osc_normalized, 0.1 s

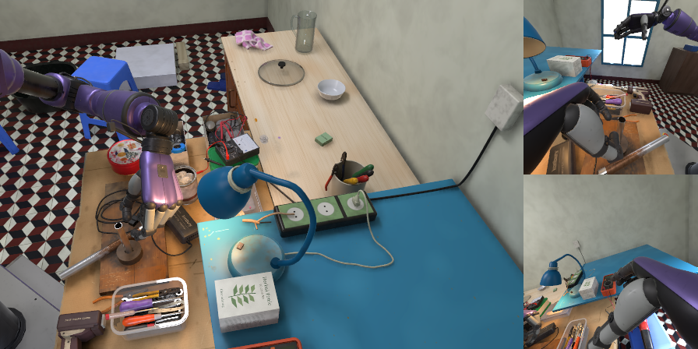R 749 -20 375, -28 77 -57, 91 41 10, 168, tips 26 -19 216, 37 182 218, 7 183 219, -22 184 213, -49 181 180. L 415 420 149, -25 -56 -79, -91 41 0, 20, tips 29 -50 196, 29 -115 198, 11 -76 130, -18 -70 115, -37 -69 104. Camera 1103 37 1142, -35 58 -74, 85 53 2

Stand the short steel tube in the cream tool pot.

[0.000, 0.000, 0.000, 0.000, 0.000, 0.000, -1.00, 0.000, 0.000, 0.000, 0.000, 0.000, 0.000, 0.000, 0.000, 0.000, 0.000, 0.000, 0.000, 0.000, 0.000, 0.000, 0.001, 0.003, 0.014, -0.003, -0.001, 0.012, 0.76, 0.000, 0.000, 0.000, 0.000, 0.000, 0.000, 0.000, 0.000, 0.000, 0.000, 0.000, 0.000, 0.000, 0.000, 0.000]
